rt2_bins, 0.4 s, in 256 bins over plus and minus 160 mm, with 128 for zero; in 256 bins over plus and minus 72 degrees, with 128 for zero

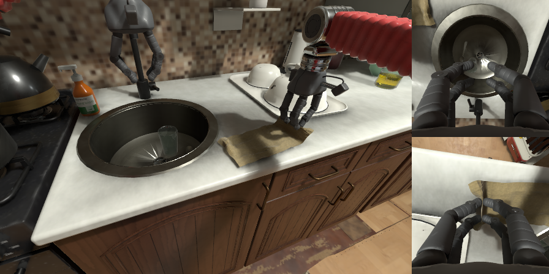R 688 -11 911, 1 0 -100, -80 59 0, 0, tips 18 -3 147, 18 12 147, -18 10 147, -18 -5 147. L 511 365 1046, 0 -1 -100, -71 70 0, 23, tips 18 20 146, 18 -19 146, -18 -19 147, -18 20 147. Camera 169 36 1182, 74 34 -59, 42 -91 0

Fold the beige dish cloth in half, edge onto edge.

0 90 161 161 128 128 125 254 128 128 128 128 128 128 128 128 128 128 128 128 128 128 128 128 128 128 207 128 128 128 128 128 128 128 128 128 128 128 128
